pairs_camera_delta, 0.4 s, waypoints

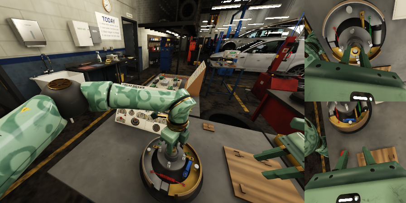R 341 195 310, -53 61 59, 36 -48 80, 44. L 82 186 409, 0 86 51, 69 -36 62, 26. Base. Head 0 31. Camera 1395, 0 -86 -51

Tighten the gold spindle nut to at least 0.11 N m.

R: position x=+0 y=+0 z=+0 rotation rx=+0.0 ry=-0.1 rz=+0.0 | L: position x=+2 y=-1 z=+0 rotation rx=+0.7 ry=+44.9 rz=+26.1 grip=-6 | base forward=+0 left=+0 turn_left=+0.0
